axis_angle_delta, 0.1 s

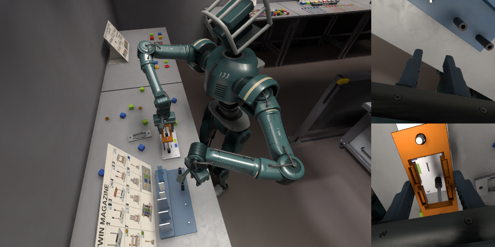R 396 -38 142, 0 0 -100, 94 -34 0, 58. L 420 302 176, 0 0 -100, 1 -100 0, 32. Base. Camera 626 581 919, -33 -58 -74, -86 51 -1

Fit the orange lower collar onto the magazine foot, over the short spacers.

right position: -0.1 0.0 -0.8; rotation: -0.25 0.96 -0.12 0.1; gripper: 4.9
left position: 0.0 0.0 0.0
base: 0.0 0.0 0.0
